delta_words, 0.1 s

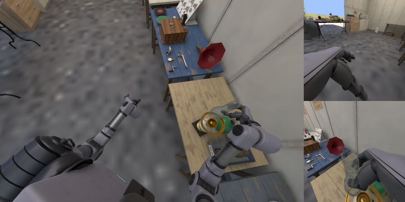R 423 545 180, -33 78 52, 84 -1 55, 37, tips 14 21 124, 23 74 125, 5 72 125, -12 43 56, -28 40 51. L -163 820 374, 25 77 59, 91 3 -42, 96, tips 15 12 123, 26 -105 124, 5 -106 125, -16 -106 122, -40 -102 103. Base. Camera 1596, 0 92 39, 100 0 0

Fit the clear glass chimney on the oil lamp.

R right 11 down 12 near 39 cw 2 close 15t502521495i499488497m500490497r500500500l500500500 L right 0 tipaway 0 B500500500
